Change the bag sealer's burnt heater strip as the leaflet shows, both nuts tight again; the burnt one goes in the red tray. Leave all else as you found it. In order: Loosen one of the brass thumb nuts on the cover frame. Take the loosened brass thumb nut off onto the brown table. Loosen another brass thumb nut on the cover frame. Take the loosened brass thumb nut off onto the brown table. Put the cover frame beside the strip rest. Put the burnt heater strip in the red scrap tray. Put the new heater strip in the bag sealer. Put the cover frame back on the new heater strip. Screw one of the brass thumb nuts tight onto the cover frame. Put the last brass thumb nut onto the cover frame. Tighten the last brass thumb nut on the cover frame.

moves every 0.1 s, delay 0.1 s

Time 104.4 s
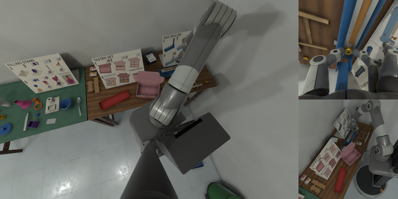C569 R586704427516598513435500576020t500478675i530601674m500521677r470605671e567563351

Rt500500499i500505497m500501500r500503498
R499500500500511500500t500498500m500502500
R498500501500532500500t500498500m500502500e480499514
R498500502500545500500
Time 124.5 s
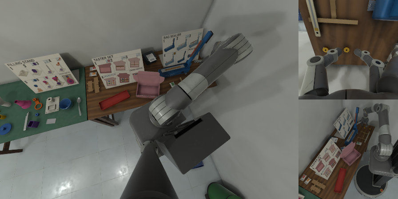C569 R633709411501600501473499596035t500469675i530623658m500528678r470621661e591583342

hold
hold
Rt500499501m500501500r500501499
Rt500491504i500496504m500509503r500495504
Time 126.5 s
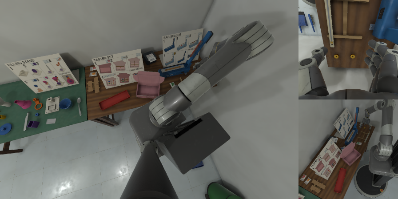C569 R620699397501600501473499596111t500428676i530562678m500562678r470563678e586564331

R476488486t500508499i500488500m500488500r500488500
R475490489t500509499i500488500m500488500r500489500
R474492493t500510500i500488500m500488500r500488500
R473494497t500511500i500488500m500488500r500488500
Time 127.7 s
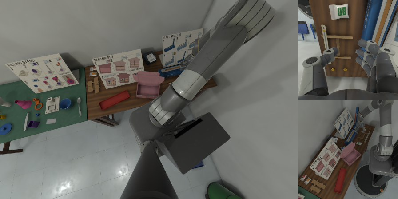C569 R583694402500600500473500596055t500457676i530536678m500536678r470536678e569552337

R464507526t500508498i500497499m500497499r500496499e487508521
R465506527t500502500i500499500m500499500r500499500
R466506525t500501500i500501500m500501500r500501500
R468506523m500502500
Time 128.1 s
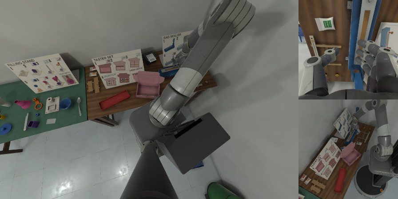C569 R567697413500600500473500596050t500461676i530535678m500535678r470535678e563555347

R475507518
R482509513
R490509507
R496509503
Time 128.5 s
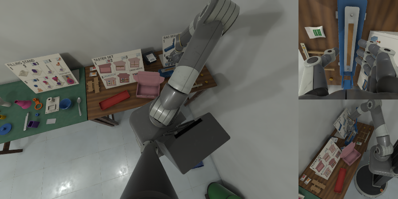C569 R559701419500600500473500596052t500461676i530536678m500536678r470536678e559558352

R499505501
hold
R500500499
hold
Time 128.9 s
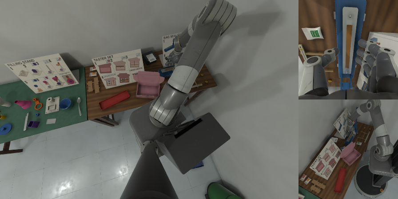C569 R558703420500600500473500596052t500461676i530536678m500536678r470536678e559560354

R500501500
R500507500
R500513500
R500514500
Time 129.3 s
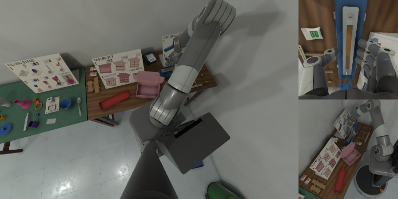C569 R558706420500600500473500596052t500461676i530536678m500536678r470536678e559562355

R500511500
hold
R500501499
hold
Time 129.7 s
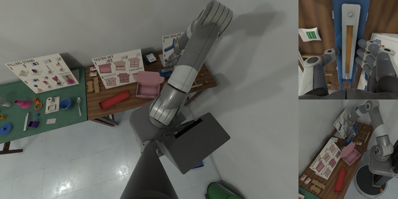C569 R558709419500600500473500596052t500461676i530536678m500536678r470536678e559564356

R500500500t500504500i500496500m500496500r500496500
Rt500511500i500489500m500489500r500490500
Rt500503500i500499500m500499500r500498500
Rt500502500i500498500m500498500r500498500
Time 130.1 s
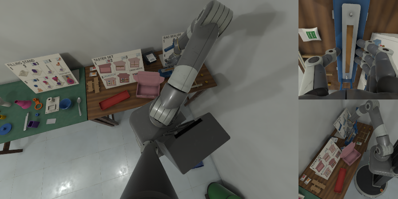C569 R558709419500600500473500596039t500467676i530530678m500530678r470530678e559564356

Rt500501500i500499500m500499500r500499500
Rt500506498i500496499m500496499r500496499
Rt500503500i500497500m500497500r500497500
Rt500501500i500499500m500499500r500499500
Rt500504499i500498499m500498499r500497499
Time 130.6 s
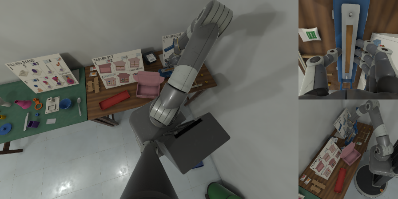C569 R558709419500600500473500596035t500470675i530528677m500528677r470528678e559564356

Rt500509498i500496499m500496499r500495499
R500499500t500510497i500495499m500495499
R500494500t500510497i500495499m500495499r500494499
R500488500t500510497i500494499m500494499r500493498
R500485499
R500485499
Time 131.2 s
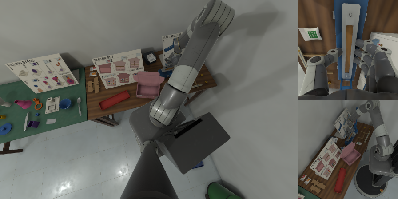C569 R558705419500600500473500596033t500471675i530528678m500528678r470528678e559561354

R500490500
hold
hold
R501493495
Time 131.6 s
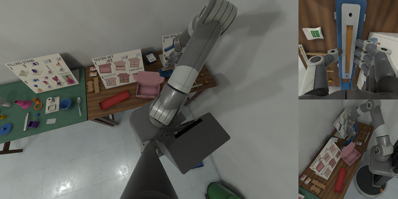C569 R558702419500600500473500596033t500471675i530528678m500528678r470528678e559560353

R503487487
R507490474e506485483
R512497465e509486480
R521501464e511489480
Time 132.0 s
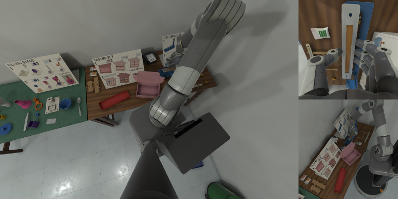C569 R560699411500600500473500596033t500471675i530528678m500528678r470528678e560555349

R530501467e515492480
R540500472e520497480
R548501478e524502481
R552503483
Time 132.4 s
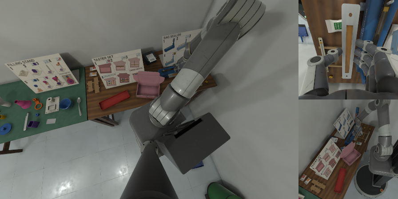C569 R579700396500600500473500596033t500471675i530528678m500528678r470528678e569552338

R552505487
R545511490
R535518492
R523526495
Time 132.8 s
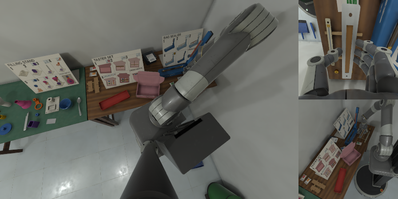C569 R598705391499600500473500596033t500471675i530528678m500528678r470528678e580558334

R514531498
R506527499
R501519500
R500509500
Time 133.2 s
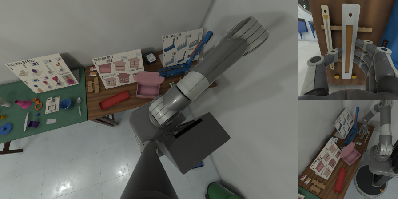C569 R602716391499600500473500596033t500471675i530528678m500528678r470528678e584566336

hold
hold
hold
R499507500
R500515500
